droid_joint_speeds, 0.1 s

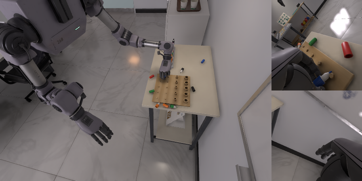R joints -11 4 136 2 -88 3, 380 -280 208, 0 0 -100, 100 0 0, 96, tips 15 -12 123, 26 105 124, 5 106 125, -16 106 122, -40 102 103. L joints 17 22 70 59 -86 -103, 477 344 25, 17 0 -99, 1 100 0, 18, tips 15 -31 125, 22 -65 125, 5 -63 125, -11 -40 66, -27 -38 59. Torso joints 519. Base. Camera 726 -431 849, -36 52 -77, 88 46 -10

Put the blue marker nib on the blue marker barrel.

[0.00, 0.00, 0.00, 0.00, 0.00, 0.00, 0.00, 0.000, 0.000, 0.000, 0.000, 0.000, 0.000, 0.000, 0.000, 0.000, 0.000, 0.000, 0.000, 0.000, 0.000, 0.000, 0.00, 0.00, 0.00, 0.00, 0.00, 0.00, 0.86, -0.001, 0.018, 0.001, -0.002, -0.023, 0.001, 0.000, 0.018, 0.000, 0.000, 0.000, 0.000, 0.000, 0.000, 0.000, 0.000, 0.000, 0.000, 0.00]
